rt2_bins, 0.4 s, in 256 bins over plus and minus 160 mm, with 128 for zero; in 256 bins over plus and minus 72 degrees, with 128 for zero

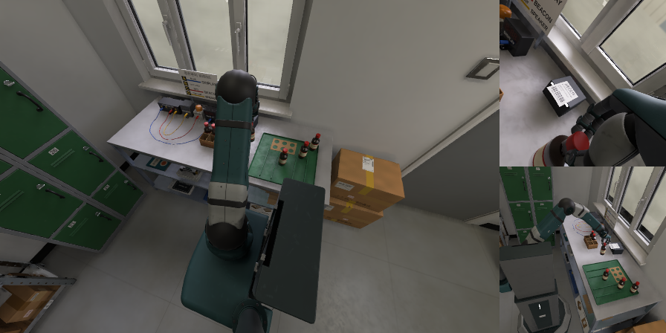R 201 -623 962, 0 0 -100, 20 -98 0, 19, tips 15 29 124, 24 63 126, 6 63 125. Base. Head -72 54. Camera -37 103 1606, 18 -55 -81, -95 -32 0

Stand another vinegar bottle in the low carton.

0 218 121 127 128 129 144 243 128 128 128 128 128 128 128 128 128 128 128 128 128 128
